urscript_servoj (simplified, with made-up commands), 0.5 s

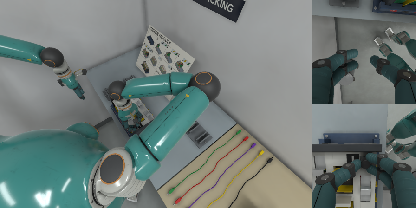R joints 99 64 -87 137 -80 84 135, 263 -178 128, -15 -16 -97, -73 68 0, 7, tips 0 -12 145, 12 11 146, -12 11 146. L joints 126 60 -108 121 -68 65 -59, 367 122 187, 0 0 -100, -70 -71 0, 20, tips 0 19 146, 12 -18 147, -12 -18 146. Torso joints 477. Base. Camera 0 -336 770, 53 10 -84, 15 -99 -2
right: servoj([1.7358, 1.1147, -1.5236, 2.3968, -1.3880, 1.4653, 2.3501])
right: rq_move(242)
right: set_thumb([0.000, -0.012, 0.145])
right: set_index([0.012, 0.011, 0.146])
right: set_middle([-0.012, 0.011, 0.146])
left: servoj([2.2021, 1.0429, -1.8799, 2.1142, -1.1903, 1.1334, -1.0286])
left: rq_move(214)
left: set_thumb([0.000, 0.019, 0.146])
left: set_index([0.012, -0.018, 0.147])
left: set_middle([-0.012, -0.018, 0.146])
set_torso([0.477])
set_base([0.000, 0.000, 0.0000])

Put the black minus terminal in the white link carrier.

right: servoj([1.7374, 1.1159, -1.5231, 2.4000, -1.3874, 1.4667, 2.3538])
right: rq_move(224)
right: set_thumb([0.000, -0.017, 0.146])
right: set_index([0.012, 0.016, 0.147])
right: set_middle([-0.012, 0.015, 0.146])
left: servoj([2.2035, 1.0437, -1.8796, 2.1150, -1.1902, 1.1339, -1.0282])
left: rq_move(215)
set_base([0.000, 0.000, -0.0001])
